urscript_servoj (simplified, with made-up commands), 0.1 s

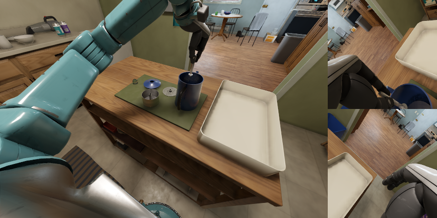R joints 147 43 -85 98 -84 99 -125, 493 -199 1212, 0 0 -100, 100 0 0, 96, tips 15 -12 123, 21 106 124, 4 106 125. L joints 108 34 -62 90 71 -90 33, 610 149 1080, 2 0 -100, -94 34 -2, 0, tips 15 -36 124, 16 -54 126, 6 -45 63. Torso joints 196. Camera 186 40 1249, 60 34 -72, 50 -87 0
right: servoj([2.5701, 0.7481, -1.4790, 1.7023, -1.4580, 1.7304, -2.1737])
right: rq_move(0)
right: set_thumb([0.015, -0.012, 0.123])
right: set_index([0.021, 0.106, 0.124])
right: set_middle([0.004, 0.106, 0.125])
left: servoj([1.8879, 0.5865, -1.0779, 1.5746, 1.2472, -1.5682, 0.5693])
left: rq_move(255)
left: set_thumb([0.015, -0.036, 0.124])
left: set_index([0.016, -0.054, 0.126])
left: set_middle([0.006, -0.045, 0.063])
set_torso([0.196])

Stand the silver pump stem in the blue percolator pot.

right: servoj([2.5717, 0.7479, -1.4785, 1.7026, -1.4575, 1.7318, -2.1735])
left: servoj([1.7746, 0.6331, -1.0985, 1.6712, 1.1821, -1.4951, 0.6103])
left: rq_move(254)
left: set_thumb([0.016, -0.045, 0.121])
left: set_index([0.017, -0.046, 0.123])
left: set_middle([0.006, -0.044, 0.063])
